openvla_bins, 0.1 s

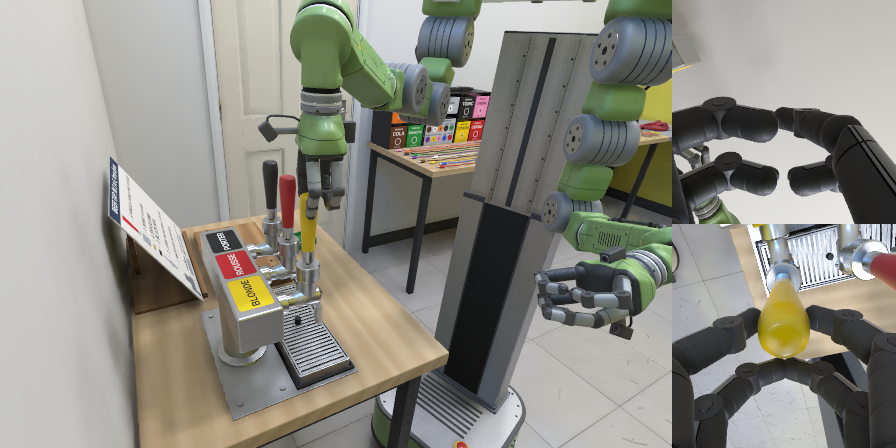R -28 -30 617, -4 89 45, -27 -45 85, 23, tips 18 -19 146, 18 20 146, -18 5 141, -18 -4 140. L 284 116 496, -91 28 -29, 33 10 -94, 0, tips 0 0 147, 18 -11 108, -18 -11 108, -18 11 108. Base. Camera 605, 4 -89 -45

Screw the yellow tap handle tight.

128 129 126 126 162 145 17 128 128 128 128 128 128 128 128 128 128 128 128 128 128 128 128 128 128 0 128 128 128 128 128 128 128 128 128 128 128 128 128 128 128
